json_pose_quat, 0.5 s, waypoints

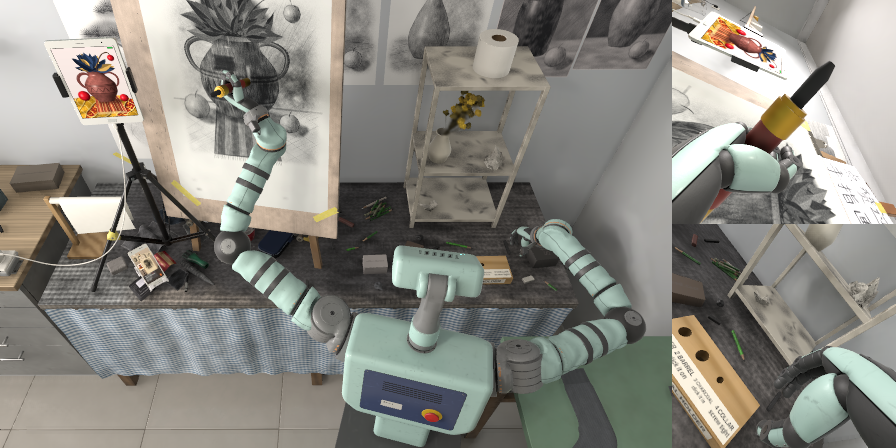R 564 -275 203, 0 0 -100, 91 42 0, 35, tips 12 16 104, 20 63 105, 5 63 105. L 454 568 787, 38 7 92, -14 -98 13, 0, tips 29 -55 86, 17 -34 55, 5 -34 54. Base. Camera -495 66 1382, 64 16 -75, 25 -97 0
{"right": {"position": [0.564, -0.275, 0.203], "rotation": [0.001, 0.538, 0.843, 0.002], "gripper": 0.035, "thumb": [0.012, 0.016, 0.104], "index": [0.020, 0.063, 0.105], "middle": [0.005, 0.063, 0.105]}, "left": {"position": [0.454, 0.568, 0.787], "rotation": [0.080, 0.190, 0.050, 0.977], "gripper": 0.000, "thumb": [0.029, -0.055, 0.086], "index": [0.017, -0.034, 0.055], "middle": [0.005, -0.034, 0.054]}, "base": [0.000, 0.000, 0.000]}

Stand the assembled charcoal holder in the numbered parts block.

{"right": {"position": [0.566, -0.274, 0.203], "rotation": [0.000, 0.538, 0.843, 0.001], "gripper": 0.034, "thumb": [0.013, 0.016, 0.104]}, "left": {"position": [0.452, 0.568, 0.744], "rotation": [0.081, 0.188, 0.050, 0.978], "index": [0.018, -0.042, 0.048], "middle": [0.005, -0.042, 0.049]}}
